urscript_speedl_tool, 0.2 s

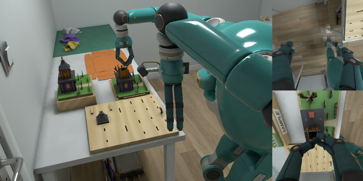R -92 481 1191, 0 100 -1, 97 0 23, 0, tips 0 -5 145, 12 5 146, -12 5 146. L 68 359 548, 0 100 0, 1 0 100, 126, tips 0 75 145, 12 -74 147, -12 -74 147. Base. Camera 631, -4 48 88, 100 7 0

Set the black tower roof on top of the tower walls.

speedl(in_tool([0.000, 0.000, -0.014, 0.00, 0.00, 0.00]), a=5) # right
rq_move(255) # right
set_thumb([0.000, 0.000, 0.000]) # right
set_index([0.000, 0.000, 0.000]) # right
set_middle([0.000, 0.000, 0.000]) # right
speedl(in_tool([0.000, 0.000, 0.000, 0.00, 0.00, 0.00]), a=5) # left
rq_move(0) # left
set_thumb([0.000, 0.000, 0.000]) # left
set_index([0.000, 0.000, 0.000]) # left
set_middle([0.000, 0.000, 0.000]) # left
set_base([0.000, 0.000, 0.00])
